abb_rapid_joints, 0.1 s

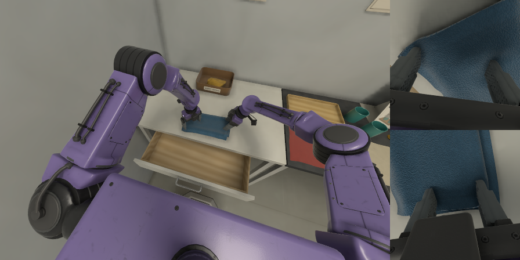R joints 90 13 56 59 -33 -57 -46, 600 -33 826, 0 38 -93, 100 -1 0, 60. L joints 117 -6 5 83 8 -38 -110, 548 172 822, 1 -2 -100, 78 -63 2, 94. Torso joints 773. Base. Head 17 58. Camera 115 20 1475, 51 15 -85, 29 -96 0
T_ROB_R: MoveAbsJ [90.0,12.8,55.8,59.0,-33.5,-56.5,-46.3], vmax, fine, tool0;
T_ROB_R: g_MoveTo 60.1;
T_ROB_L: MoveAbsJ [117.0,-6.0,5.2,83.5,7.8,-37.7,-110.1], vmax, fine, tool0;
T_ROB_L: g_MoveTo 94.0;
Set_torso [773.1];
Set_base [0.0,0.0,0.0];
Set_head [17.0,58.0];

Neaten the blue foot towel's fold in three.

T_ROB_R: MoveAbsJ [89.8,12.6,55.7,58.6,-33.5,-56.7,-46.3], vmax, fine, tool0;
T_ROB_R: g_MoveTo 60.3;
T_ROB_L: MoveAbsJ [116.8,-6.0,5.1,83.3,7.9,-38.0,-110.0], vmax, fine, tool0;
Set_head [16.9,58.0];
